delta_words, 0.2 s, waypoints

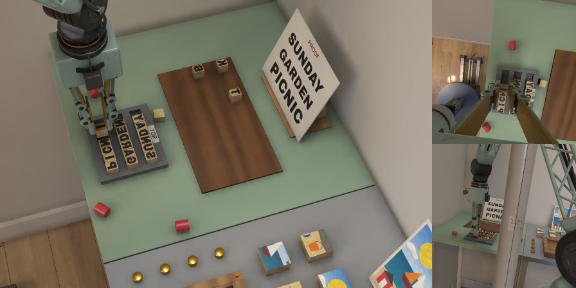R -231 1203 919, 0 100 0, 95 0 32, 23. Camera 1274, 1 81 58, 100 -1 0

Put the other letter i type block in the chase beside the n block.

R down 11 close 11
